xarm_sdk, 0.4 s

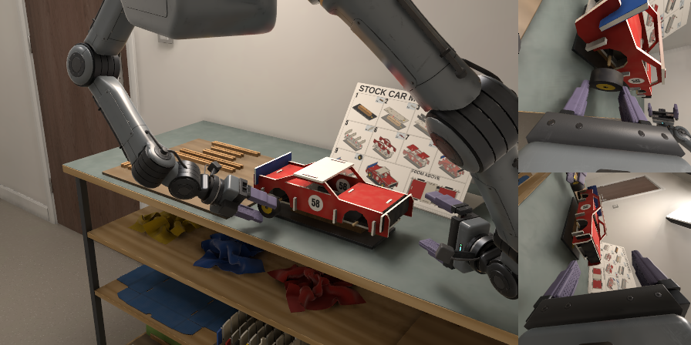R 396 -205 130, 8 100 0, 0 0 100, 94. L 210 136 54, 87 -21 -45, 26 -59 77, 54. Base. Camera -360 -893 610, 44 82 -37, 88 -47 0
right.set_servo_cartesian([396.5, -205.1, 129.7, 89.8, -0.1, 175.5])
right.set_gripper_position(849)
left.set_servo_cartesian([209.9, 136.0, 53.7, 120.7, -27.1, 61.2])
left.set_gripper_position(487)
base.move(0.0, 0.0, 0.0)

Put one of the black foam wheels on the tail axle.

right.set_servo_cartesian([396.7, -204.7, 129.7, 89.8, -0.1, 175.5])
left.set_servo_cartesian([213.8, 138.4, 54.9, 120.7, -27.2, 61.2])
left.set_gripper_position(443)
base.move(-0.1, 0.2, 0.0)
